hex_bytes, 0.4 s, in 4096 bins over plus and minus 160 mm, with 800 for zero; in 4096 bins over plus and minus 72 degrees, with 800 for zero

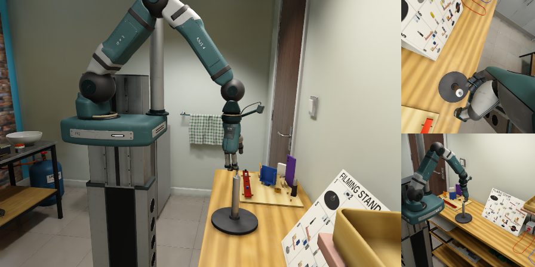R 133 266 816, 30 80 52, -39 60 -70, 55, tips 15 11 124, 24 82 125, 7 82 126. Base. Camera 511, 0 21 98, 100 -2 0

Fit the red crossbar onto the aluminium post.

8047FD8008008008006AE8008008008008008008008008007B98007FE
